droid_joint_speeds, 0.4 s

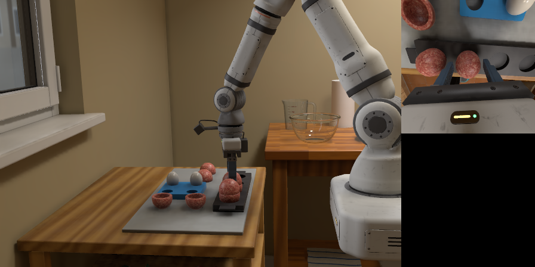R joints 20 23 130 0 27 -30, 432 -136 65, 0 0 -100, 17 -99 0, 63. Torso joints 556. Base. Camera 267 1190 440, 18 -97 -18, -98 -18 -4

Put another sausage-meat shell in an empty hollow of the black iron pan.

[0.00, -0.06, 0.00, 0.00, 0.06, 0.00, 0.43, 0.000, 0.000, 0.000, 0.000]
